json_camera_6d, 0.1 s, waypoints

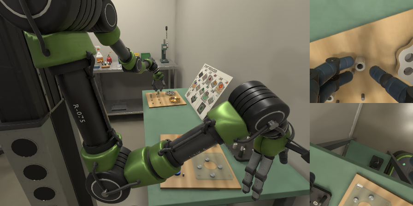R 289 181 418, 20 89 40, -84 37 -40, 126, tips 0 -75 146, 12 74 147, -12 74 147. L 31 -115 1394, 3 91 41, 97 8 -24, 21, tips 0 20 145, 12 -18 147, -12 -19 146. Base. Camera 515, -3 -91 -41
{"right": {"position": [0.289, 0.181, 0.418], "rotation": [0.504, 0.255, -0.825, -0.840, 0.368, -0.399], "gripper": 0.126, "thumb": [0.000, -0.075, 0.146], "index": [0.012, 0.074, 0.147], "middle": [-0.012, 0.074, 0.147]}, "left": {"position": [0.031, -0.115, 1.394], "rotation": [0.251, -0.399, 0.882, 0.968, 0.078, -0.240], "gripper": 0.021, "thumb": [0.000, 0.020, 0.145], "index": [0.012, -0.018, 0.147], "middle": [-0.012, -0.019, 0.146]}, "base": [0.000, 0.000, 0.000]}

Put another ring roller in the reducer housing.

{"right": {"position": [0.289, 0.181, 0.417], "rotation": [0.516, 0.252, -0.818, -0.833, 0.369, -0.412], "gripper": 0.126, "thumb": [0.000, -0.075, 0.146], "index": [0.012, 0.074, 0.147], "middle": [-0.012, 0.074, 0.147]}, "left": {"position": [0.032, -0.102, 1.400], "rotation": [0.258, -0.404, 0.878, 0.965, 0.073, -0.250], "gripper": 0.021, "thumb": [0.000, 0.020, 0.146], "index": [0.012, -0.019, 0.147], "middle": [-0.012, -0.018, 0.146]}, "base": [0.000, 0.000, 0.000]}
